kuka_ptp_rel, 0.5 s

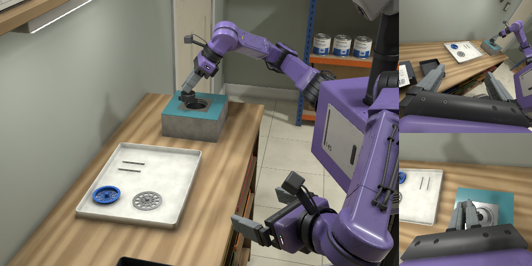R joints 125 93 84 124 47 107 6, 468 -411 170, 58 -11 -81, -18 -98 0, 10. L joints 154 4 -46 88 128 -139 121, 497 349 273, 31 -88 -37, -92 -38 13, 94. Torso joints 569. Base. Camera 749 937 793, -20 -84 -50, -97 23 0

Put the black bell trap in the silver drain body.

R: PTP_REL {A1 -2.55, A2 7.35, A3 0.41, A4 3.51, A5 0.26, A6 -3.31, A7 -2.34}
R: GRIP(0.0)
L: PTP_REL {A1 -0.04, A2 -0.03, A3 -0.04, A4 0.11, A5 0.02, A6 -0.01, A7 -0.13}
